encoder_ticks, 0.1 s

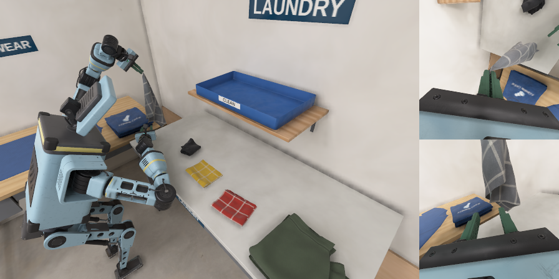R joints 90 40 -63 133 -150 32 42, 469 28 185, 46 88 -6, 89 -46 0, 43. L joints 168 14 -79 64 87 -110 -44, 550 116 502, 61 12 -79, -80 6 -60, 2. Torso joints 322. Base. Camera 138 -1071 860, 48 65 -59, 78 -62 -6
3076,2498,1336,3558,342,2413,2522,43,3962,2204,1146,2771,3035,796,1546,2,322,0,0,2048

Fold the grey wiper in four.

3039,2425,1376,3532,332,2459,2481,40,3962,2203,1146,2771,3035,796,1547,2,322,0,0,2048
